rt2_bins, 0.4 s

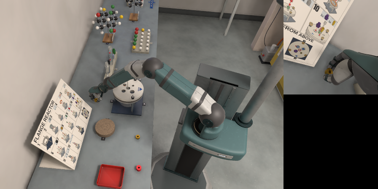R -42 -685 54, 0 0 -100, -17 -99 0, 19, tips 15 29 124, 21 62 125, 4 64 125. Base. Camera 748 -125 1173, -64 -20 -74, -36 93 5

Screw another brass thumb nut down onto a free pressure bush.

0 141 135 194 127 128 133 247 128 131 126 128 127 127 128 127 127 128 128 128
